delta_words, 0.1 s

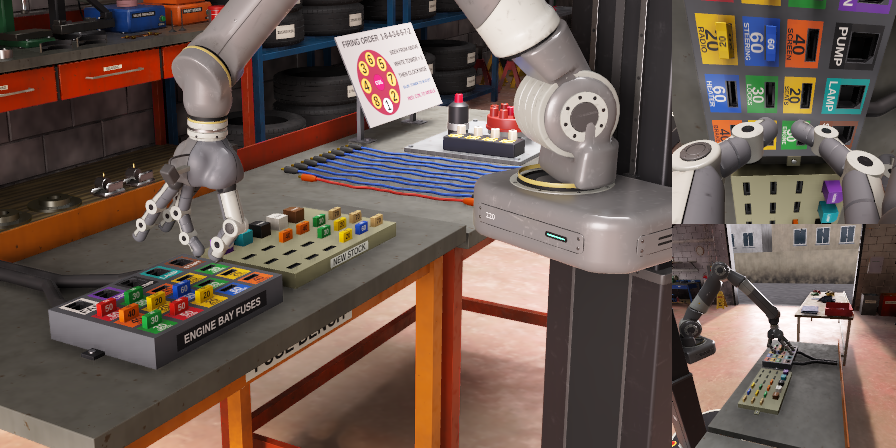R -208 493 1516, -6 100 4, -84 -7 54, 12, tips 0 -19 175, 30 111 168, 0 17 178, -30 111 168. Base. Camera 563, 0 29 96, 100 2 0

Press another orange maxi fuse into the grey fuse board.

R right 21 away 46 tipaway 0 open 3t500498501i500512490m500501501r500511491 B500500500
